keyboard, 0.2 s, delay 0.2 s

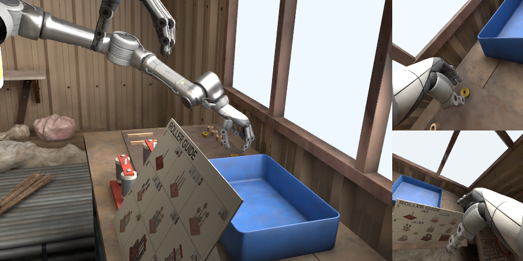R -110 99 717, 0 100 0, 100 0 -8, 104, tips 9 -10 133, 25 112 135, 7 113 135, -11 113 131. L 155 511 1295, 0 100 0, -99 0 13, 38, tips 14 -24 134, 25 -78 136, 7 -78 135, -11 -44 71. Base. Camera 569, 1 33 94, 100 -4 0

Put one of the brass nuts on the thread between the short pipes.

-
